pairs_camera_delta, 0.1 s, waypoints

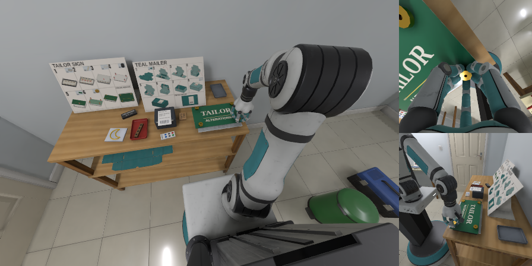R 235 -90 792, 0 57 82, 8 82 -56, 20, tips 0 -17 148, 17 -6 148, 12 14 147, -9 16 147, -17 -5 147. Base. Head -11 55. Camera 1468, 0 -57 -82

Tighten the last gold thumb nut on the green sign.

position x=+0 y=+1 z=+1 rotation rx=-0.1 ry=+2.9 rz=+4.2 grip=-16 thumb thumb_x=+0 thumb_y=+11 thumb_z=-5 index index_x=-15 index_y=+6 index_z=-8 middle middle_x=-11 middle_y=-12 middle_z=-8 ring ring_x=+7 ring_y=-12 ring_z=-7 little little_x=+12 little_y=+3 little_z=-6 | base forward=+1 left=+0 turn_left=+0.0 | head pan=+0.4 tilt=+0.0
